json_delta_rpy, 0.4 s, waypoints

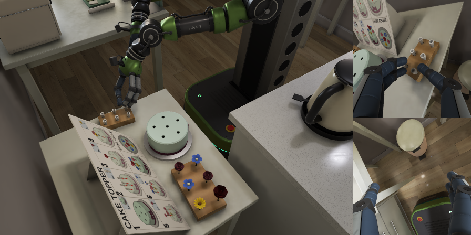R 512 -112 27, 36 13 -92, -36 -89 -27, 126, tips 0 -75 146, 12 74 147, -12 74 147. L 644 98 58, 57 58 -59, 36 -82 -45, 20, tips 0 19 145, 12 -17 146, -12 -17 146. Base. Camera 830 725 730, -34 -55 -77, -85 53 0

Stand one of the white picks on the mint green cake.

{"right": {"position": {"x": 0.0, "y": 0.0, "z": -0.1}, "index": {"index_x": 0.0, "index_y": -0.1, "index_z": 0.0}, "middle": {"middle_x": 0.0, "middle_y": -0.1, "middle_z": 0.0}}, "left": {"position": {"x": -1.0, "y": 0.6, "z": -13.8}, "rotation": {"roll": -0.1, "pitch": 0.0, "yaw": -0.1}, "thumb": {"thumb_x": 0.0, "thumb_y": 0.9, "thumb_z": -0.4}, "index": {"index_x": 0.0, "index_y": -1.2, "index_z": 0.1}, "middle": {"middle_x": 0.0, "middle_y": -1.2, "middle_z": 0.0}}, "base": {"forward": 0.0, "left": 0.1, "turn_left": 0.0}}
